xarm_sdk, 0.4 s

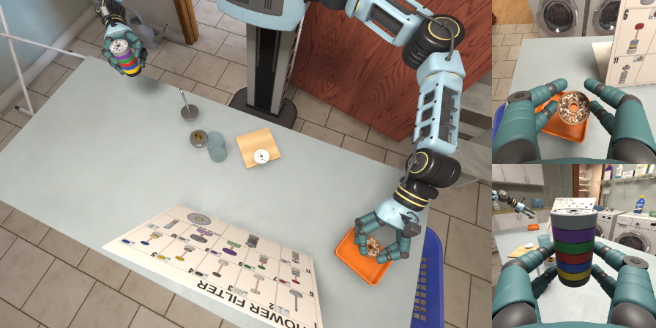R 446 -248 190, 66 74 -7, 75 -67 1, 43, tips 19 -29 131, 19 30 131, -19 30 131, -19 -29 131. L 653 540 131, 76 -6 -65, -7 -100 0, 21, tips 19 21 129, 19 -16 128, -19 -30 131, -19 29 131. Base. Camera 794 294 725, -34 -17 -93, -41 91 -1
right.set_servo_cartesian([445.9, -247.8, 190.0, 174.3, -85.7, 54.0])
right.set_gripper_position(326)
right.move_thumb(18.6, -29.1, 130.6)
right.move_index(18.6, 30.0, 131.2)
right.move_middle(-18.6, 29.7, 131.1)
right.move_ring(-18.6, -29.5, 131.0)
left.set_servo_cartesian([653.0, 540.3, 130.7, 179.6, -49.8, -3.6])
left.set_gripper_position(157)
left.move_thumb(18.6, 20.6, 128.8)
left.move_index(18.6, -16.3, 128.1)
left.move_middle(-18.6, -29.6, 130.9)
left.move_ring(-18.6, 29.4, 131.0)
base.move(0.0, 0.0, 0.0)

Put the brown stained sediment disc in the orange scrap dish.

right.set_servo_cartesian([445.7, -247.9, 190.3, 174.9, -85.9, 53.4])
right.set_gripper_position(213)
right.move_thumb(18.7, -19.8, 128.6)
right.move_index(18.6, 13.5, 127.0)
right.move_middle(-18.6, 15.7, 128.1)
right.move_ring(-18.6, -14.9, 127.9)
left.set_servo_cartesian([659.9, 560.1, 114.9, 180.1, -50.1, -1.3])
left.set_gripper_position(154)
left.move_thumb(18.6, 20.4, 128.8)
left.move_index(18.6, -16.0, 128.0)
left.move_middle(-18.6, -15.6, 127.4)
left.move_ring(-18.6, 15.3, 127.5)
base.move(-0.2, -0.2, 0.0)
